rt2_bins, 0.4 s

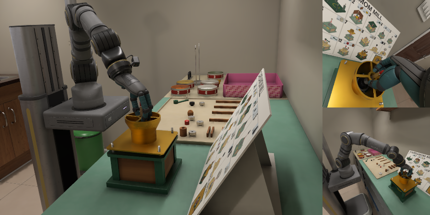R 456 -397 975, 5 5 -100, 79 -61 1, 19, tips 12 24 104, 19 57 105, 5 55 105. Base. Camera 707 -1046 1203, -28 92 -29, 96 27 -6

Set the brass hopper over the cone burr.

0 128 127 121 129 126 130 239 128 128 128 128 128 128 128 128 128 128 128 128
